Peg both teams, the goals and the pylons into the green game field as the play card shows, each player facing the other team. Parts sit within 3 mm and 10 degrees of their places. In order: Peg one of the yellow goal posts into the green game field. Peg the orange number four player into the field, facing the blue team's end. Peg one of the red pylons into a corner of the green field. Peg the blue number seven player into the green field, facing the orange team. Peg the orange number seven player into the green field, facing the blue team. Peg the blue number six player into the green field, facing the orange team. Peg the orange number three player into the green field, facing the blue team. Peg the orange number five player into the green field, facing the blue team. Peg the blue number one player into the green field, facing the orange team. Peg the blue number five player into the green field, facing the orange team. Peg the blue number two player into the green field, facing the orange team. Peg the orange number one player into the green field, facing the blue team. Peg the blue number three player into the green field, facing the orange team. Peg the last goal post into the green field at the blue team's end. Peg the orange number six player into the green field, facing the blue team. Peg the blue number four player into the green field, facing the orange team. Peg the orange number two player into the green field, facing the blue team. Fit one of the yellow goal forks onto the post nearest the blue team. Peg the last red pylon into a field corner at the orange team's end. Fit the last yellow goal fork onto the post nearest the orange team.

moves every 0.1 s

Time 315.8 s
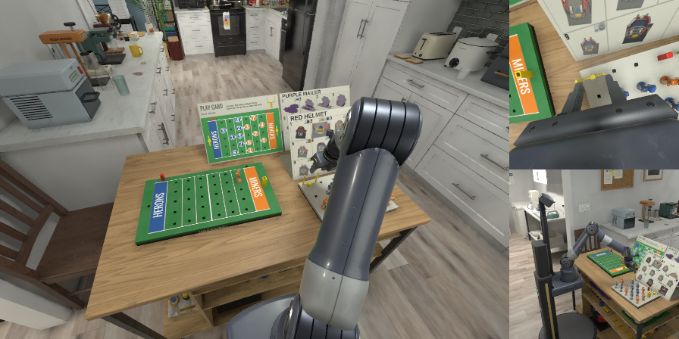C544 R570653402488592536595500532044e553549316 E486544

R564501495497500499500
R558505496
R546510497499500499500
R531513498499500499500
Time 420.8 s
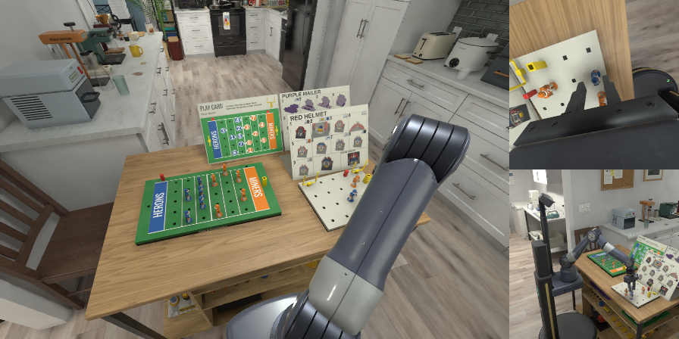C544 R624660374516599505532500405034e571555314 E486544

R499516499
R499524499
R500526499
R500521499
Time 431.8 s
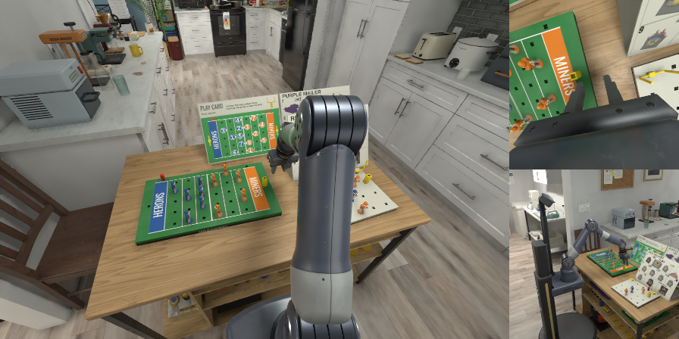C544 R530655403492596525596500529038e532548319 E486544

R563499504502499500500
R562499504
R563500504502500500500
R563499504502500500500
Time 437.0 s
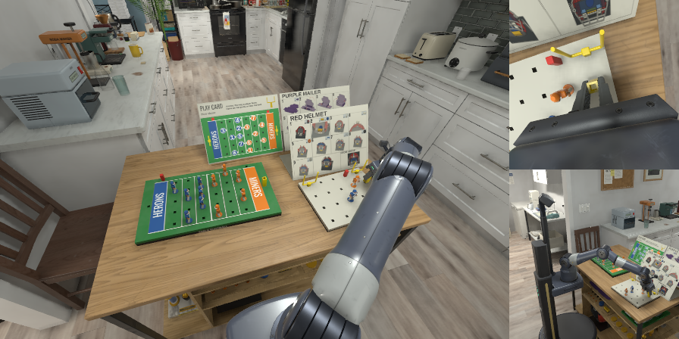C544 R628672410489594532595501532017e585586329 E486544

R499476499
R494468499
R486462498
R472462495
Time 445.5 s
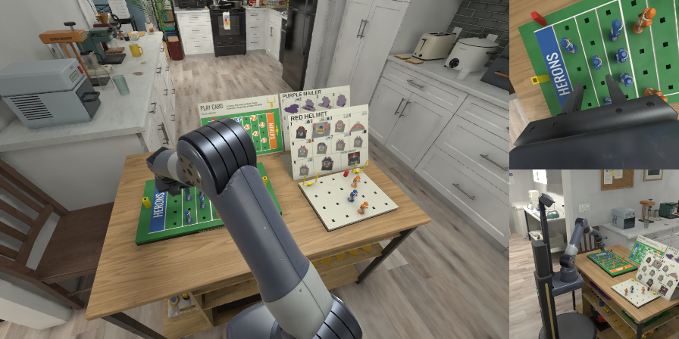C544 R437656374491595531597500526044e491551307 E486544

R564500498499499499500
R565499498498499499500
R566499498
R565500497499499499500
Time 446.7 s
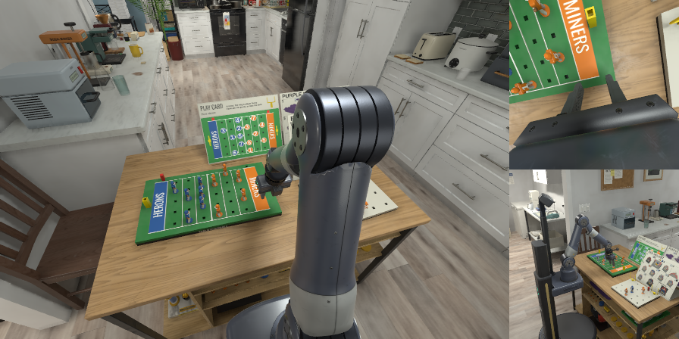C544 R519657372493597523596500529044e529537301 E486544

R565500498498499499500
R565500498
R566500498498500499500
R566499498498500498500
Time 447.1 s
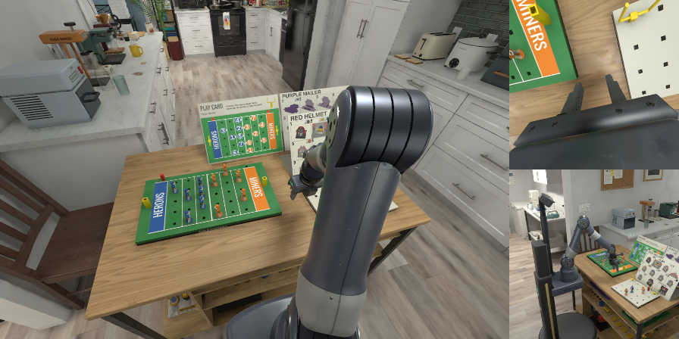C544 R547657371493598521595501530044e540537301 E486544

R565499499498499498500
R564500498
R565500498499500499500
R564500499499500499500
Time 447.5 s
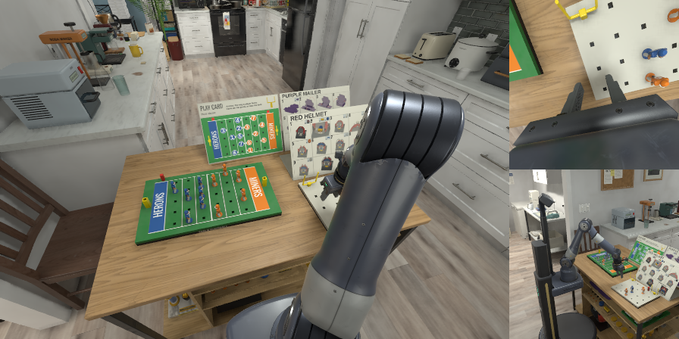C544 R575657370493598519595500531044e552540303 E486544

R565500499498499499500
R562500499
R554503498499500499500
R543506498
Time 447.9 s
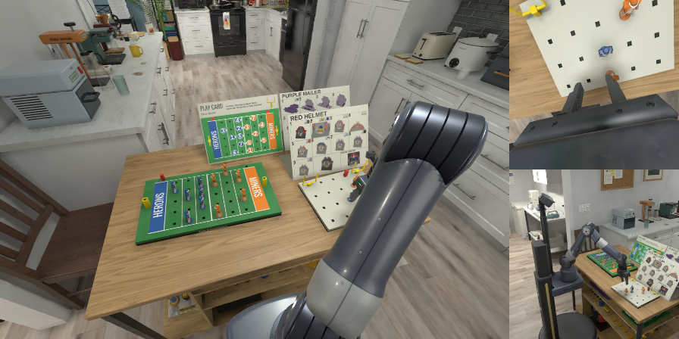C544 R601657370493598517595501532044e565546306 E486544

R527508499
R514507500500500499500
R505504500
R502501500500500499500
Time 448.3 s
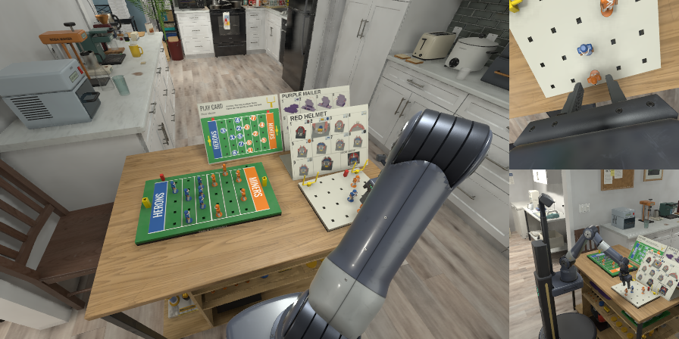C544 R609660370494598517595500532044e570550308 E486544

hold
hold
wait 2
R498500499
R497500499
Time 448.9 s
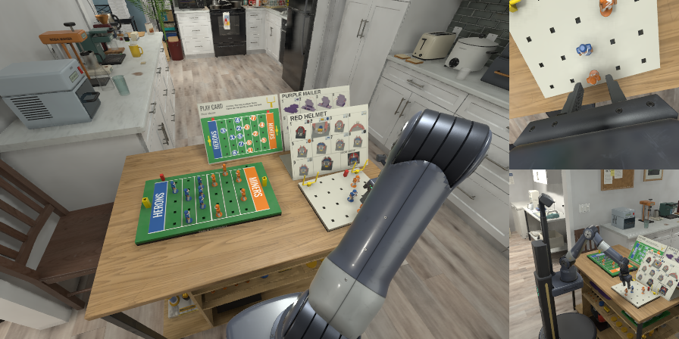C544 R609660370494598517595500532044e569550308 E486544

hold
hold
hold
R500506500
R499513500
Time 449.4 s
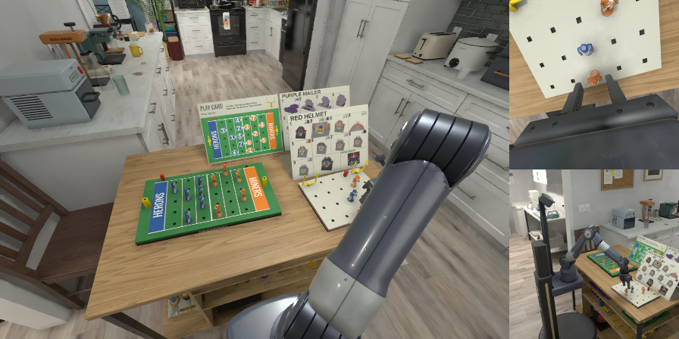C544 R609661370494598517595500532044e570550308 E486544

R499520500
R500522500
R500518500
R499511500
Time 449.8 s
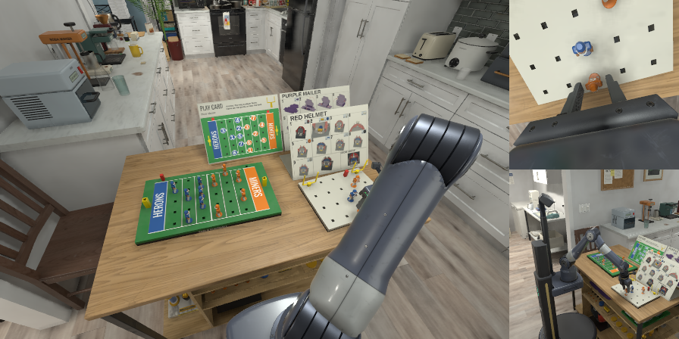C544 R608670370494598517595500532044e572554312 E486544

R499505499
hold
hold
R500499500500500500460
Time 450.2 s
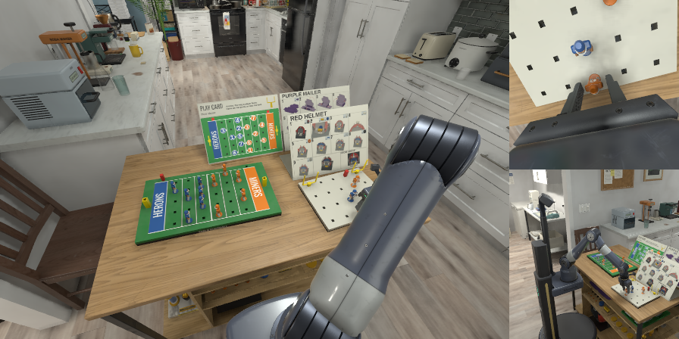C544 R608671370494598517595500532044e573554312 E486544

R500499500500500500460
R500499500500500500460
hold
hold
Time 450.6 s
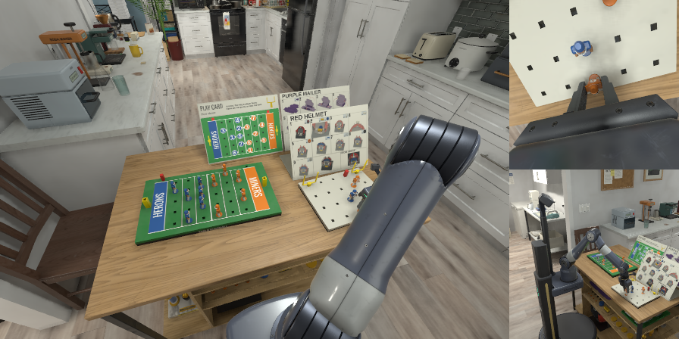C544 R608671370494598517595500532029e573554312 E486544

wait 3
R499496499
R499492499
R499485499
R498478500
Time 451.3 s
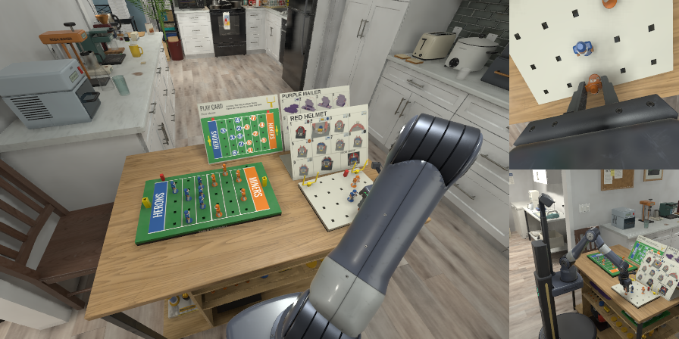C544 R608668370494598517595500532029e571553311 E486544

R492470500499503500500
R481466500499507500500
R463471501499511501500
R448480503498514501500
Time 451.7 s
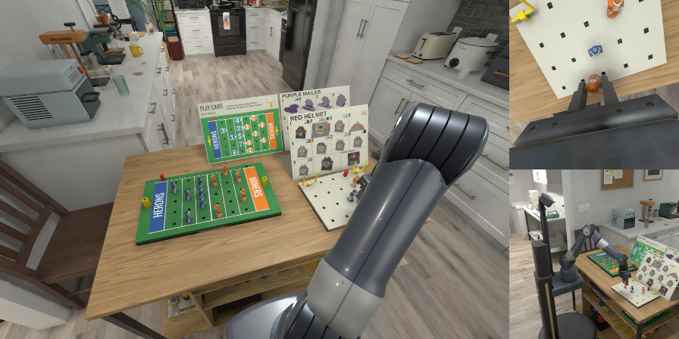C544 R600655370496599516597500523029e563545306 E486544

R439490504498517501500
R436496504498519501500
R436499503498520501500
R438499503499520501500
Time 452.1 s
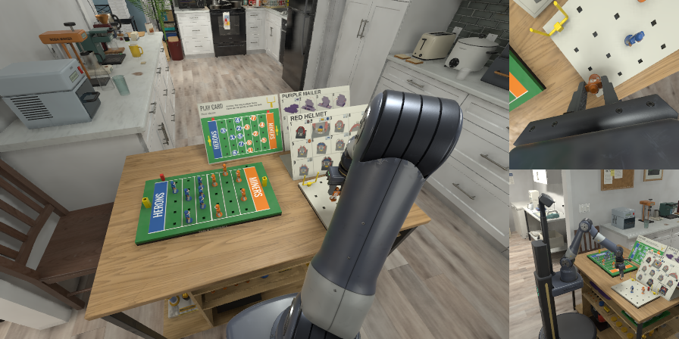C544 R573653372500599513600501496029e549540303 E486544

R437500503499521501500
R438500504499522501500
R437500504499523500500
R438499504499524500500
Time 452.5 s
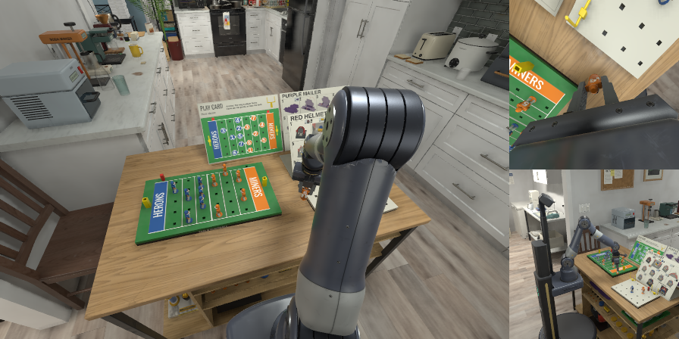C544 R546653373505599511593500464029e537538303 E486544

R438499503500524501500
R437500504500524501500
R438500504500523500500
R437500504500523500500
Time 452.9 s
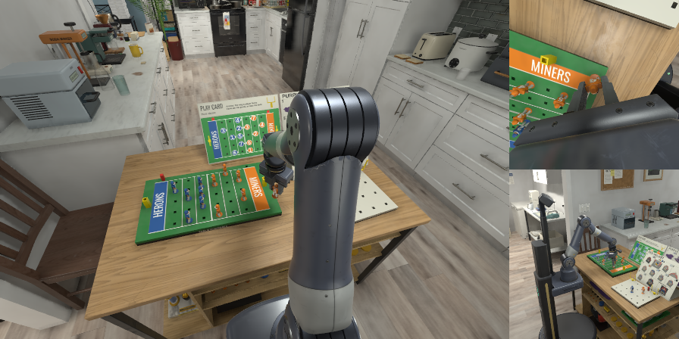C544 R519653375509599508575498434029e525539306 E486544

R437499503501522500500
R437499503501521500500
R438499504501520500500
R438501504501520499500
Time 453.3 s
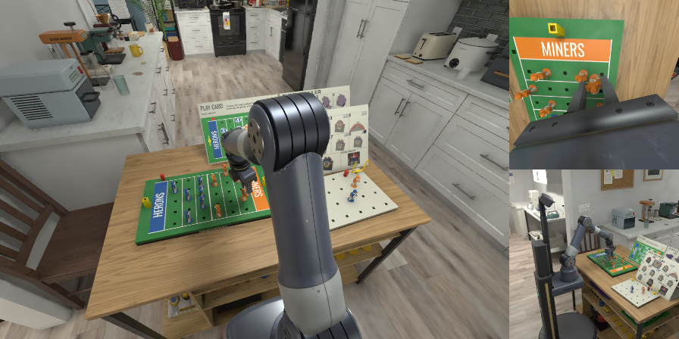C544 R492653376513599506551499414029e513544310 E486544

R439505504501518499500
R443510503501516500500
R457518502501512500500
R474523501501508500500
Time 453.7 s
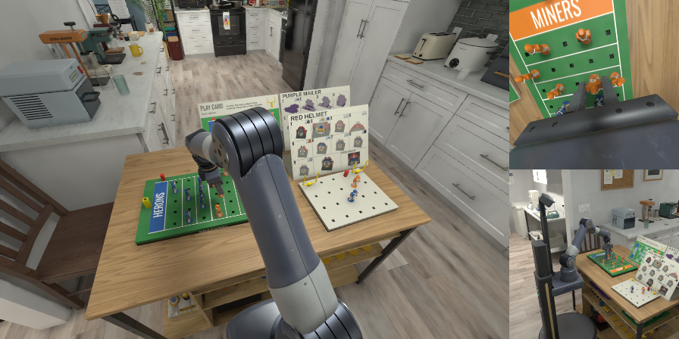C544 R468657378517598504529499404029e499553315 E486544

R489520501501505500500
R497513500
R501506500
hold
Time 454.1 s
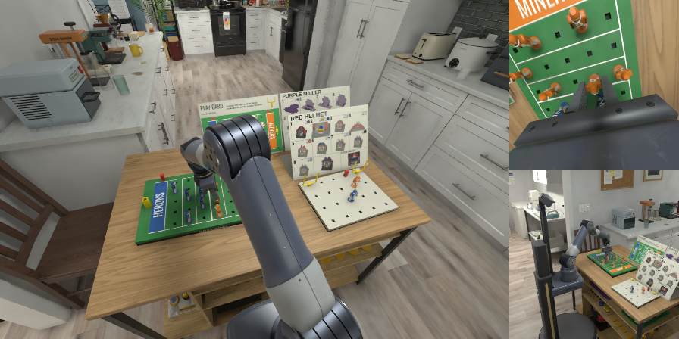C544 R465664378517598504525500403029e495557318 E486544

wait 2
R501499499
hold
R502499499
hold
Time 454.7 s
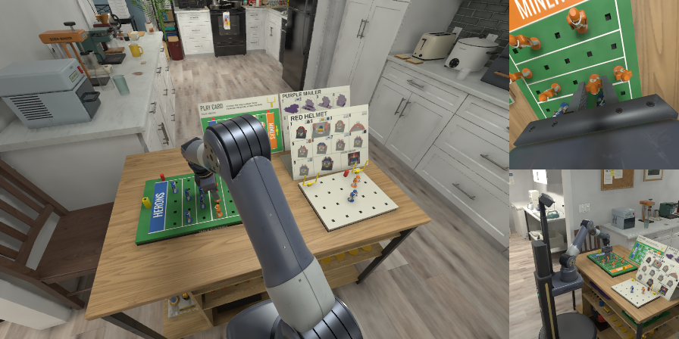C544 R466664378517598504525500403029e495557318 E486544

hold
hold
R501500498
R500502497499501500500
R500504497
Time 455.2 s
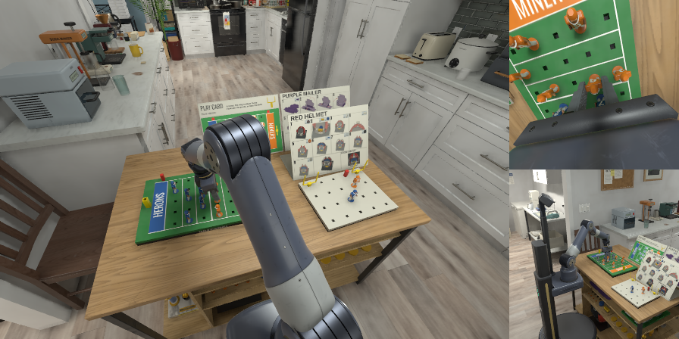C544 R465665377517598503524499403029e495557318 E486544

R501505499
R501506499
R501506500
R501506500
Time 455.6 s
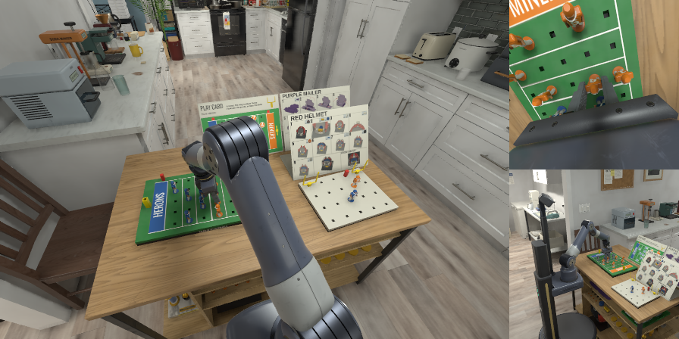C544 R465668377517598503524499403029e495559319 E486544

R501506500
R501505499
R501504499
R501502499
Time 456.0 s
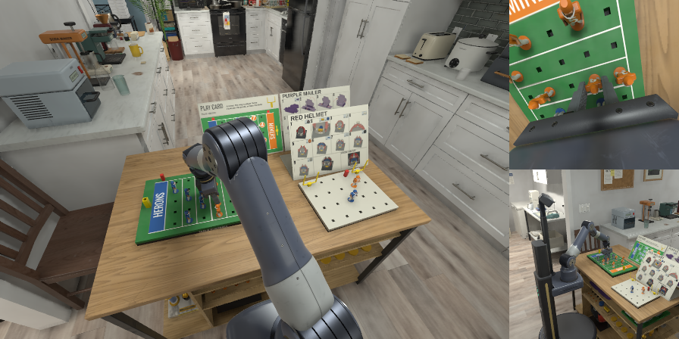C544 R465670377517598503524499403029e494560320 E486544

hold
hold
R501500499500500500510
hold
hold
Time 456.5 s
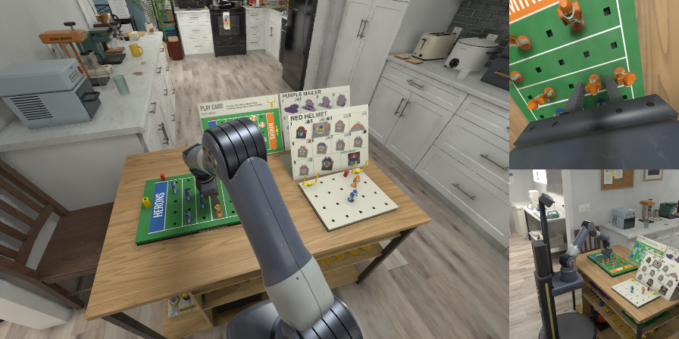C544 R465670377518598503524499403039e494560320 E486544

hold
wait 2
R501494500
R501486500
R504474499
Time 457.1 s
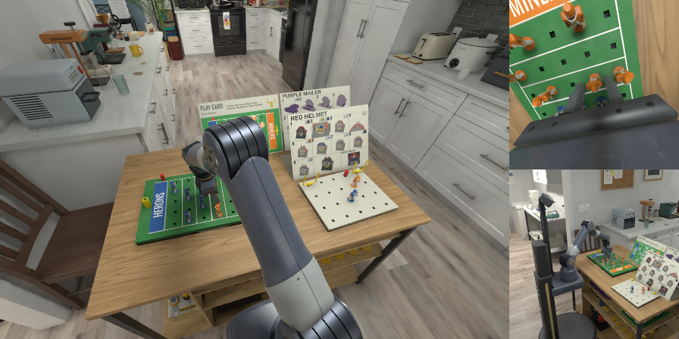C544 R466666377518598503524499403039e495559319 E486544

R510466499500499500500
R527467500500499499500
R545475501500499498495
R557486502501500498500
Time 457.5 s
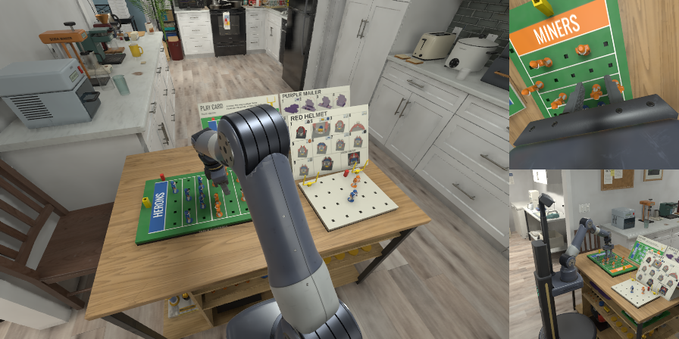C544 R479654378519598504526499403039e502551314 E486544

R561494503501500498500
R562499503501499498500
R563500502501499498500
R562499502501499498500
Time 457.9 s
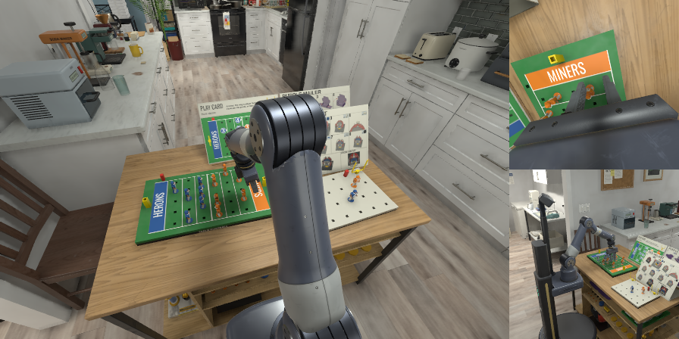C544 R506654379521598505527499404034e515545312 E486544

R561499502501499497500
R562499502501499497500
R562499502501499497500
R561499502501499497500
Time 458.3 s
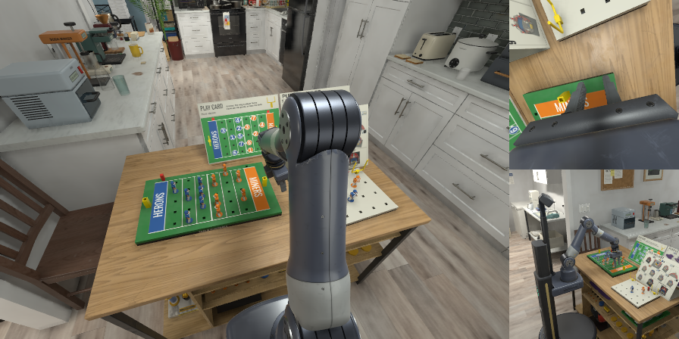C544 R532654381524597507528500404034e525543311 E486544

R561499502501499497500
R562499503501499497500
R562499503501499497500
R562499503501499497500
